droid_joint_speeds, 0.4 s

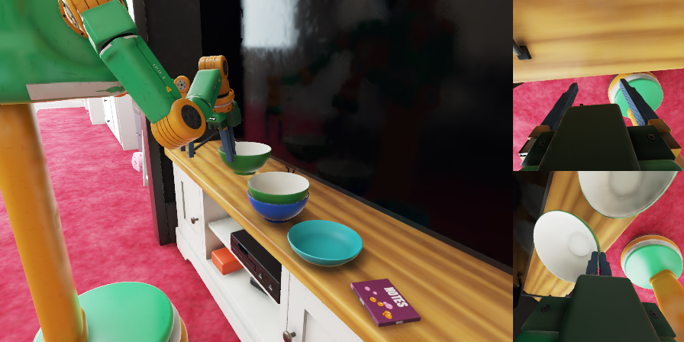R joints 23 19 -37 118 29 -105 108, 353 -72 133, 24 16 -96, -83 -48 -29, 3. L joints 20 43 -28 92 47 -92 21, 342 267 63, 0 0 -100, 0 -100 0, 80. Torso joints 602. Camera 15 -775 372, 48 81 -34, 86 -51 1

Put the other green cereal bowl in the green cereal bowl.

[0.12, 0.92, 0.30, 0.30, 0.89, 0.19, 0.02, 1.00, 0.00, 0.00, 0.00, 0.00, 0.00, 0.00, 0.00, 0.00, -0.001]
